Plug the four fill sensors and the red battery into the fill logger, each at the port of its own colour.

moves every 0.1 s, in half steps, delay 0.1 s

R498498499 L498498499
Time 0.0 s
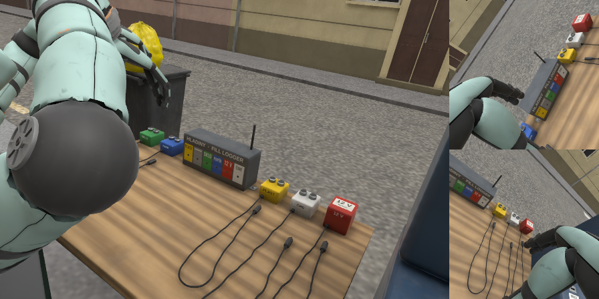C525 R465545378500600500584501554081t513490603i518589604m503590605e473532303 L442548459500600500416500446080t513510603i518411604m503410605e367543478

R500504500 L500504500
R503520500e501516498 L502520501e500514500
R504538501499500502500e501532498 L504538501499500502500e499528502
R504550501e507546504 L504550501e503542505
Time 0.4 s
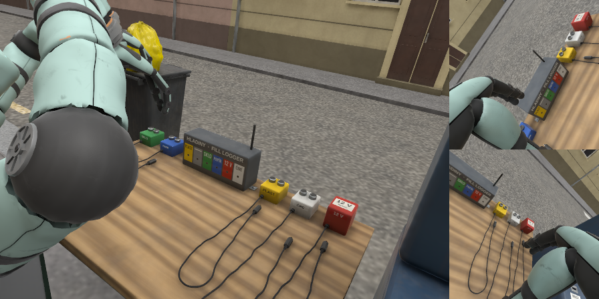C525 R466551378499600499584501554081t513490603i518589604m503590605e473536303 L443553459499600500416499446080t513510603i518411604m503410605e367546478

R503550503e510548504 L502550501e503544508
R498544499e510546504 L498544499e503544508
R494534495e509542505 L494532495e506540505
R491528495e506540505 L491528495e506538505
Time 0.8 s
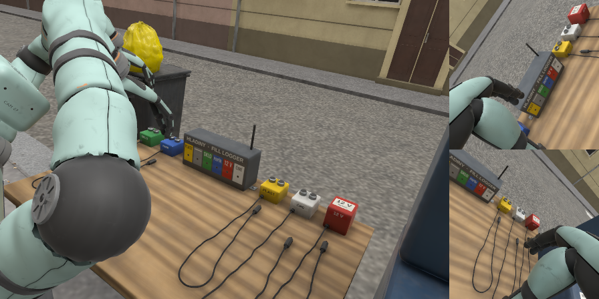C525 R467562379499600499584502554081t513490603i518589604m503590605e475546303 L443564460499600499416499446080t513510603i518411604m503410605e367556480

R491522495e502538507 L491520495e507536501
R491508495501500498500e498526506 L492504493501500498500e507524498
R492496493 L494494495
R494492495 L494492495
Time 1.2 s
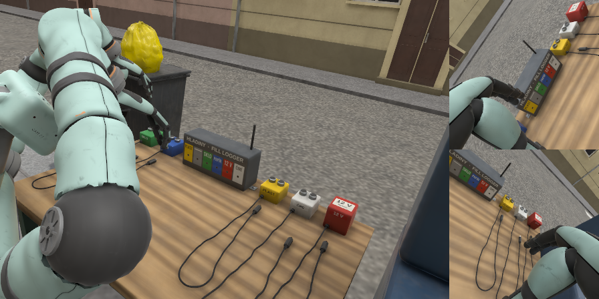C525 R466564378500600500584501554081t513490603i518589604m503590605e475551304 L442566459500600500416500446080t513510603i518411604m503410605e368561480

hold
hold
hold
B503498506
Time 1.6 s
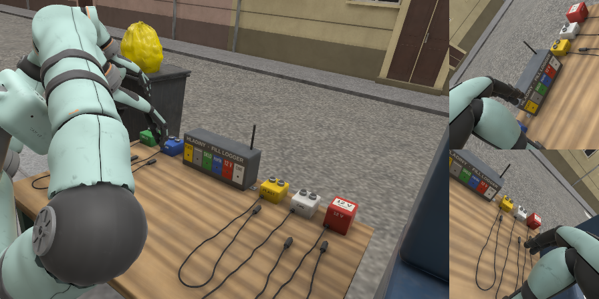C525 R465564378500600500584501554081t513490603i518589604m503590605e475551304 L442566459500600500416500446080t513510603i518411604m503410605e367560480

B510493519
B519488535
B526484549
B532481560
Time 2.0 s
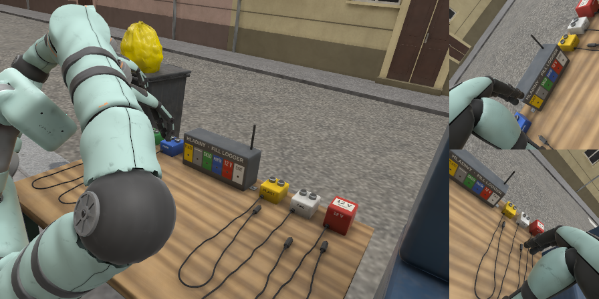C525 R469563387500600500579500562081t513490603i518589604m503590605e488551314 L438566465501600500421501438080t513510603i518411604m503410605e364560479

B535478565
B536477566
B534479563
B529482555
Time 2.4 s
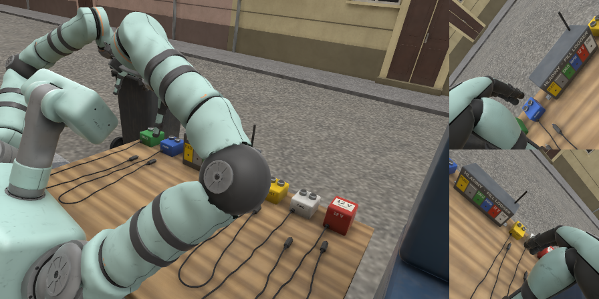C525 R482564410499600499563501577081t513490603i518589604m503590605e511551340 L435566480500600500437500423080t513510603i518411604m503410605e357561477

B523486543
B515491528
B506496512
hold
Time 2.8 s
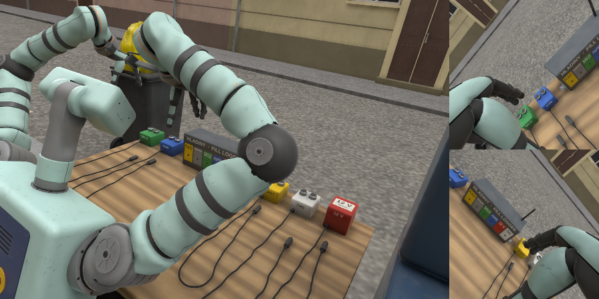C525 R483564419500600499558501582081t513490603i518589604m503590605e520551353 L431567485500600500442500418080t513510603i518411604m503410605e353560475

hold
hold
hold
hold
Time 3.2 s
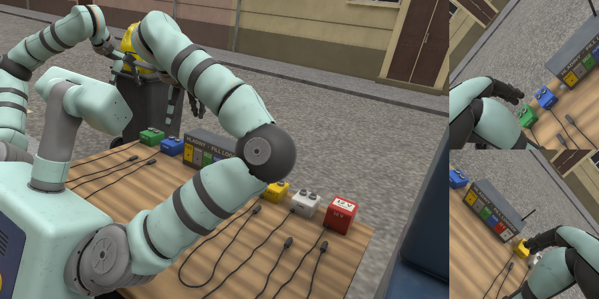C525 R483564418500600499558501582081t513490603i518589604m503590605e520551353 L431567485500600500442500418080t513510603i518411604m503410605e354560476

hold
hold
E498500
E482500
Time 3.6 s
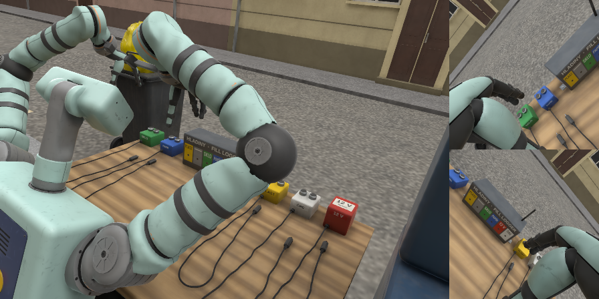C525 R483564418500600499558501582081t513490603i518589604m503590605e520551353 L431566484500600500442500418080t513510603i518411604m503410605e354560476

E457500
E436500
E433500
E452500
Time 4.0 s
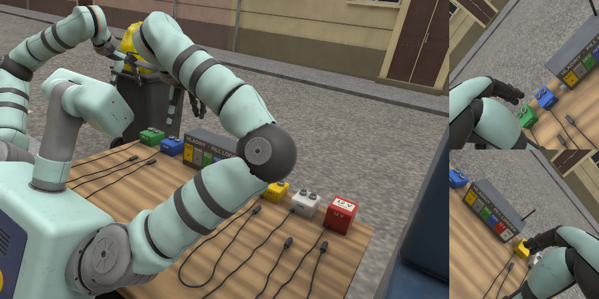C525 R483564418500600499558501582081t513490603i518589604m503590605e520551353 L431567485500600500442500418080t513510603i518411604m503410605e354560476

hold
hold
hold
hold
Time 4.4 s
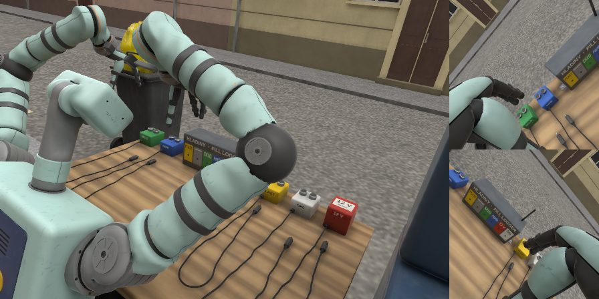C525 R483564418500600499558501582081t513490603i519589604m504590605e520551353 L431567484500600500442500418080t513510603i518411604m503410605e354560476

hold
hold
hold
hold
Ri501500500m501500500
Ri502500500
Rm502500500
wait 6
Li501500500
Li502500500m501500500
Lm502500500
hold
hold
hold
hold
R501498499t500502501i500495501m500498500
R501500499t500507501i500490501m500492500
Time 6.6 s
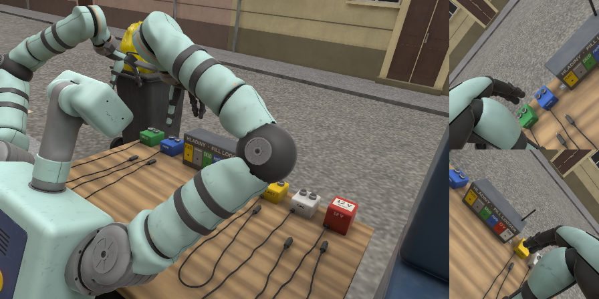C525 R483564418500600499558501582081t513490603i520589604m505590605e520551353 L431567484500600500442500418080t513510603i520411604m505411605e354560476

Rt500512501i500486501m500488500
Rt500512501i500488500m500488500
Ri500489500m500488500e506506509
Rt500506499i500490500m500488500
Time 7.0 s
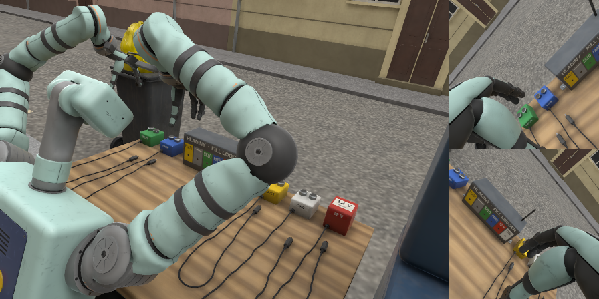C525 R484565418500600499558501582061t513502606i520573606m505577605e520552354 L431567484500600500442500418080t513510603i520411604m505411605e354560476

Rt500503498i500496500m500490500
Rt500507499i500496500m500495500
Rt500502500i500497500
R497496497t501517499i500489499m500491498
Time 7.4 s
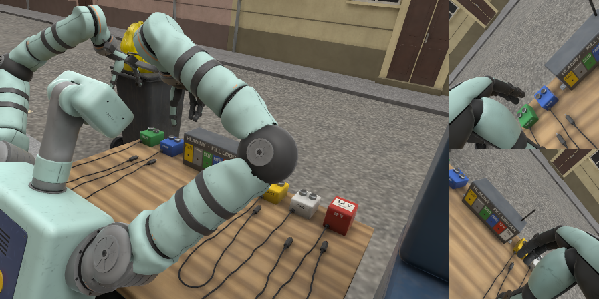C525 R484565418500600499558501582046t513508605i520566606m505567605e520552354 L431567484500600500442500418080t513510603i520411604m505411605e354561476

R499494496t500503500i500499500m500499500
R499496496t500503500i500501500m500499500
Ri500505500m500503501
hold
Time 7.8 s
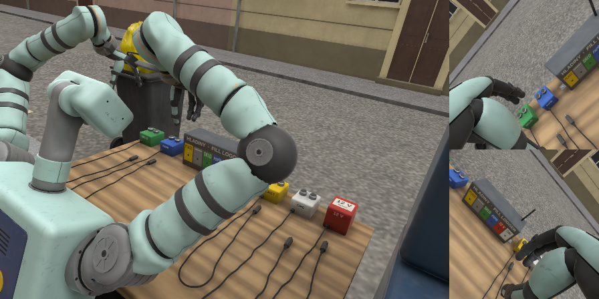C525 R483564418500600499558501582037t513514605i520563605m505564605e520552354 L431567484500600500442500418080t513510603i520411604m505411605e354561476

hold
hold
R500498500501504504500
R500500506503510509500
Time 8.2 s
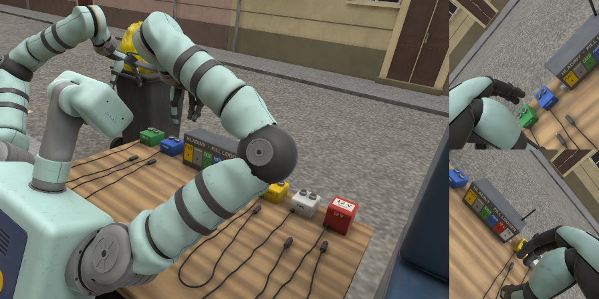C525 R483564418498600500559501581038t513514605i520565605m505565605e520552354 L431567484500600500442500418080t513510603i520411604m505411605e354561476

R503502511505516514500
R507502518508524523500
R508504523510532530500
R511508528511538534500
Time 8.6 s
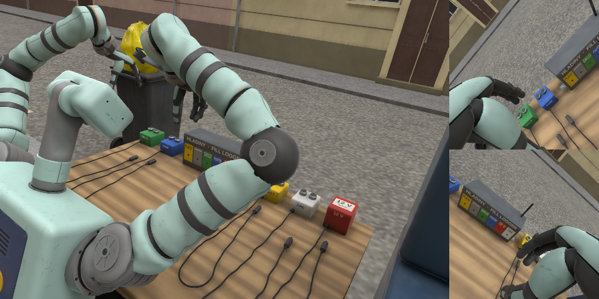C525 R484565423483598506571508570038t513514605i520565605m505565605e522554356 L431567484500600500442500418080t513510603i520411604m505411605e354561476

R515510533511546540500
R519512537511554545500
R524514541512562550500
R531518546511570554500
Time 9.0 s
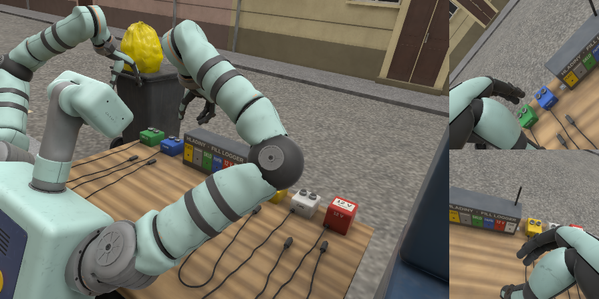C525 R487568432457587526587531538038t513514605i520565605m505565605e527560361 L431567484500600500442500418080t513510603i520411604m505411605e354561476

R538522544509576558500e524536519
R543526544506582561500
R550532543501590564500
R556538540496594565500
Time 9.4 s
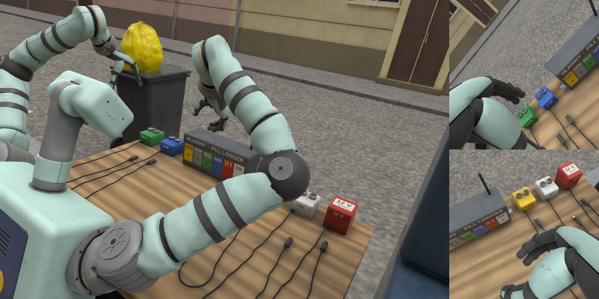C525 R498575445451560563565574481038t513514605i520565605m505565605e532568365 L431566484500600500442500418080t513510603i520411604m505411605e354561476

R560546536493598565500
R562552529491600565500
R563558522486602563500
R563564516481604563500
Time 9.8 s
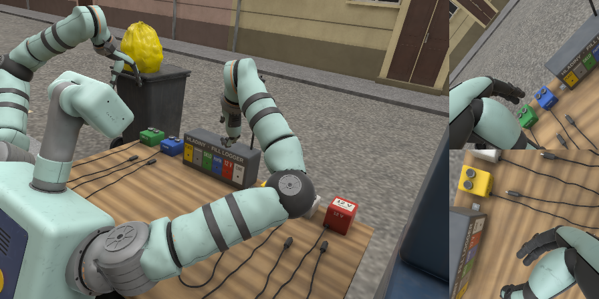C525 R511586452478550584505586450038t513514605i520565605m505565605e537579368 L431567484500600500442500418080t513510603i520411604m505411605e354561476

R561568508478602563500
R557572501474600562500
R551572495471598559500
R544570491470594558500
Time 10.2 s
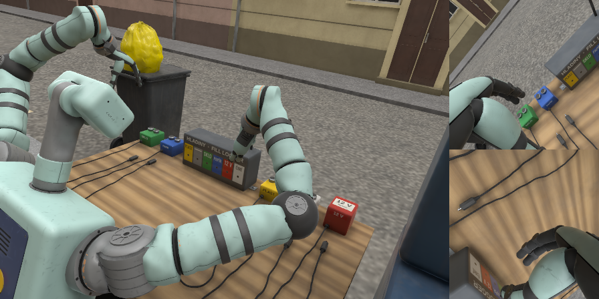C525 R526602453514565575431561461038t513514605i520565605m505565605e541591368 L431567484500600500442500418080t513510603i520411604m505411605e354561476

R537566486468588553500
R533562485470582549500e510552499
R527558485470576546500
R521552485471570542500
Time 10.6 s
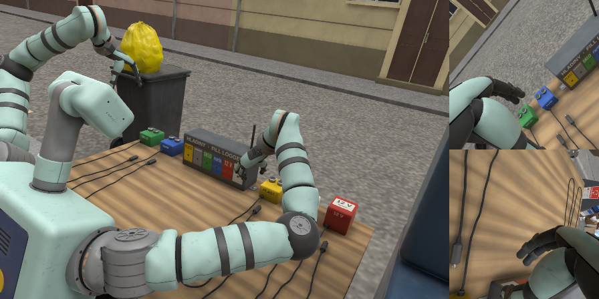C525 R534618449523587543403523505038t513514605i520565605m505565605e544601366 L431567484500600500442500418080t513510603i520411604m505411605e354561476

R519544485473562538500
R514536486476552532500
R510528487480542525500
R507522490486534520500
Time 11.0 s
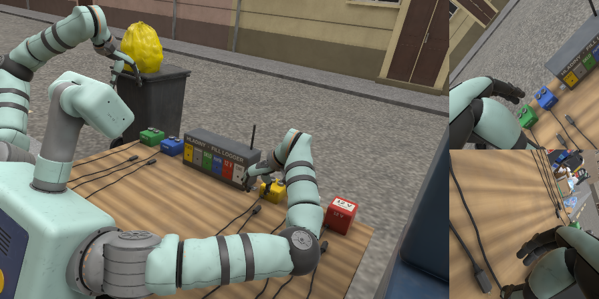C525 R537627446512598518409504542038t513514605i520565605m505565605e544607363 L431566484500600500442500418080t513510603i520411604m505411605e354561476

R504516493489524514500
R501508496493514510500
R497502497
R497498497
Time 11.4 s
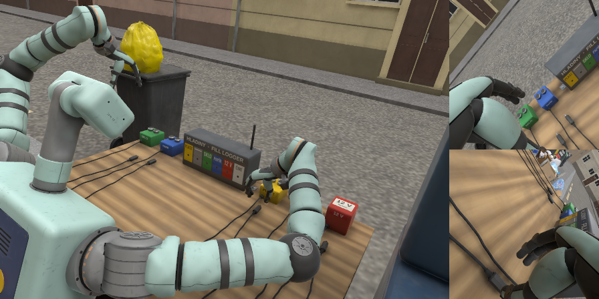C525 R538630445506599510415500553038t513514605i520565605m505565605e545609362 L431567484500600500442500418080t513510603i520411604m505411605e354561476

hold
hold
R499516499t500502500i500499500m500499500
R500534500t500506500i500495500m500495500
R500542500
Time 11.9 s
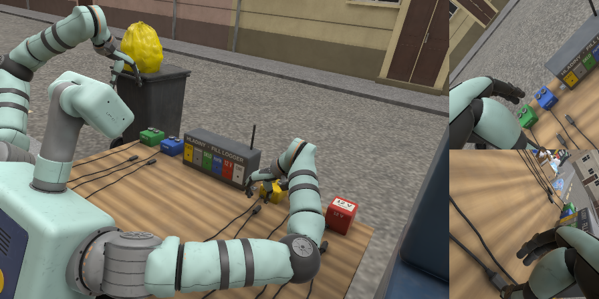C525 R538634445506599511415500553035t513516605i520564605m505563605e545611362 L431567484500600500442500418080t513510603i520411604m505411605e354561476

R499540499500502500500t500505500i500495500m500495500
R499528499t500505500i500495500m500495500
R499518499t500505500i500495500m500495500
R499512499t499505500i500495500m500495500
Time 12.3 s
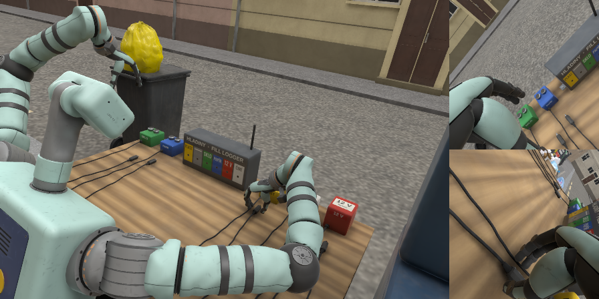C525 R538641445506599510415500553022t513522605i520557605m505557605e545614360 L431566484500600500442500418080t513510603i520411604m505411605e354561476

R497508497t499505500i500495500m500495500
Rt500505500i500495500m500495500
R499498499t500505500i500495500m500494500
Rt500501500i500495500m500499500
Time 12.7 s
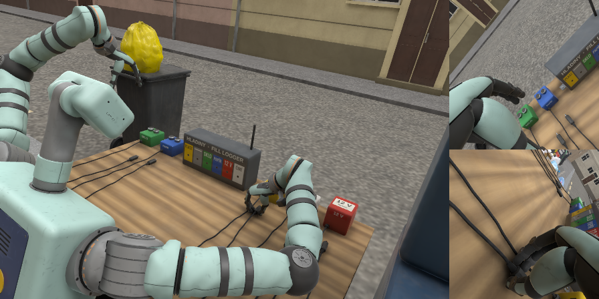C525 R538642445506599510415500553013t513527605i520552605m505552606e545615360 L431566484500600500442500418080t513510603i520411604m505411605e354561476

Ri500495500m500500499
R499500499t500503499i500497500m500498499
Rt501512497i499496499m500493498
Rt502519493i499493497m499490496
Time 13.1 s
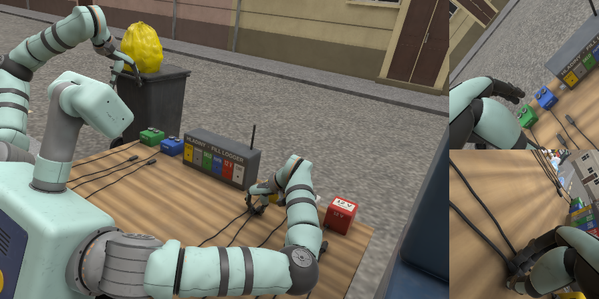C525 R538642445506599510415500553012t513526605i520549606m506552606e545615360 L431567484500600500442500418080t513510603i520411604m505411605e354561476

Rt502524490i498490495m499488494
hold
Rt502522491m499488494
hold
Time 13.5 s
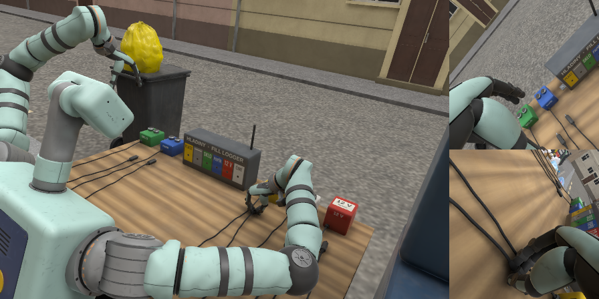C525 R538642445506599510415500553009t513529604i520549605m505551605e545615360 L431567484500600500442500418080t513510603i520411604m505411605e354561476

hold
R494480503 L501510504500510500500t500495501i500508501m500506500
R489458506 L506526509503520500500t500489501i500514501m500511500
R480436511 L507538516503526500500t500488501i500514501m500512500
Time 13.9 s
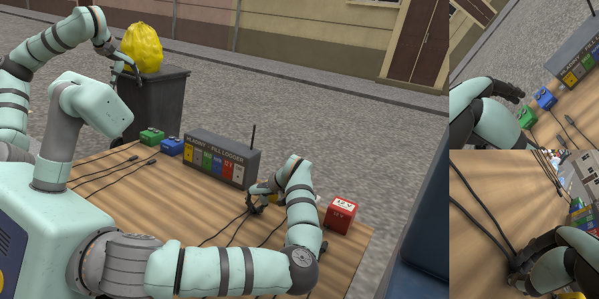C525 R537639445506599510415500553009t513529604i520549605m504551605e545613361 L432570485500600501436501423075t513506604i520419606m505416605e353563477

R471420517500498500500 L508546517503532500500t500488500i500511500m500512500
R456420526 L510548519503536500500t500489500i500511500m500512500
R440434536 L510548519503536500500t500489500i500505500m500512500
R427458546501498499500 L510550519501536499500t500488499i500505499m500506499
